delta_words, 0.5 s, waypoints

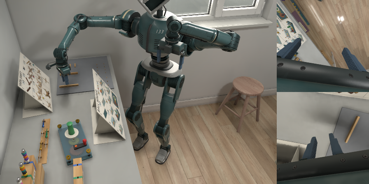R -460 992 1331, 0 100 0, -61 0 79, 33. L 168 683 1081, 0 100 0, 85 0 -53, 110. Base. Camera 1932, 1 63 78, 100 -2 0

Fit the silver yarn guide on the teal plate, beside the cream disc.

R left 62 down 1 away 190 cw 14 L right 0 B500500500
